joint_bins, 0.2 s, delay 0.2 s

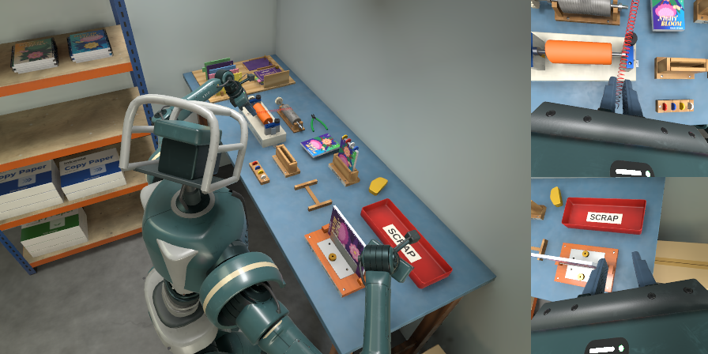R joints 57 74 -41 129 -109 75 36, 460 -275 1057, 62 18 -76, 26 -97 -1, 41. L joints 32 77 -16 70 -89 74 -33, 491 601 985, 51 -15 -85, -27 -96 0, 11. Torso joints 386. Base. Camera -93 -572 1898, 34 62 -71, 88 -48 0

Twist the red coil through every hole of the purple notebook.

128 128 128 128 128 129 128 94 128 128 128 128 128 128 128 21 128 119 105 124
